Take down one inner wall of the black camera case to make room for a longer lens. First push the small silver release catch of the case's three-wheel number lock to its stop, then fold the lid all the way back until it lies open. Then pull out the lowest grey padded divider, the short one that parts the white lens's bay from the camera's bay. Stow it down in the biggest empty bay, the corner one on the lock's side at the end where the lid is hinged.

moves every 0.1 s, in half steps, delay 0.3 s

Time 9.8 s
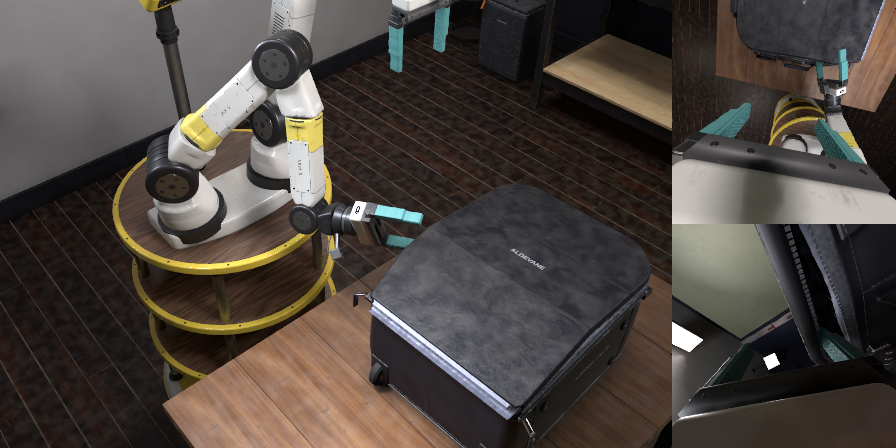C542 R536753523592485464526592529101e467681573 L534681577500600500423500437110e473650630

R483468481509502484460
R483472481511502484469
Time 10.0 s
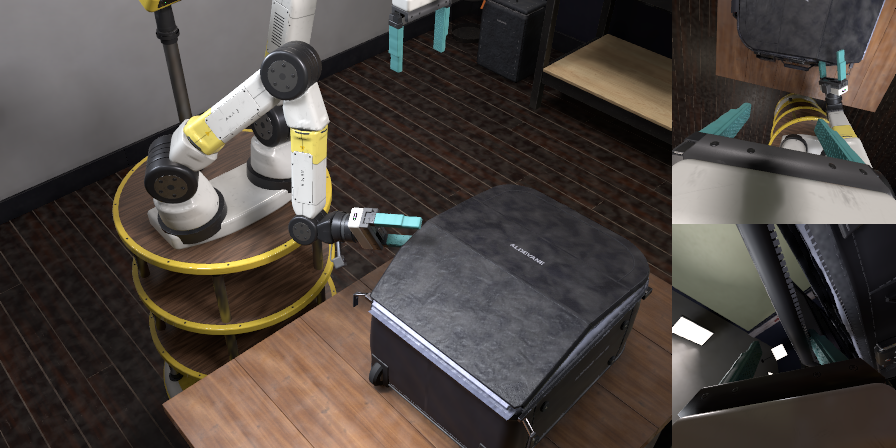C542 R535752523591479466533589532062e468682570 L534681577500600500423500437110e473650630

R483476483511502486500
R485478483511502488500
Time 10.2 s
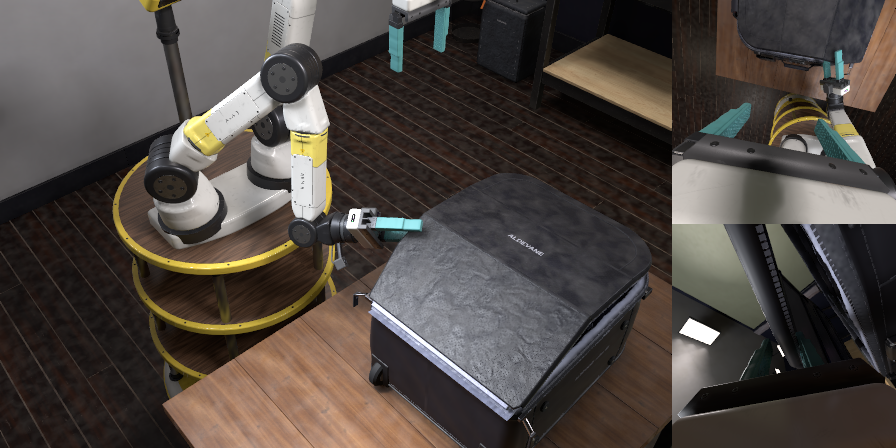C542 R535749522591476466536587534031e468681570 L534681578500600500423500437110e473650630

R485480483511502488500
R487484485508502490500
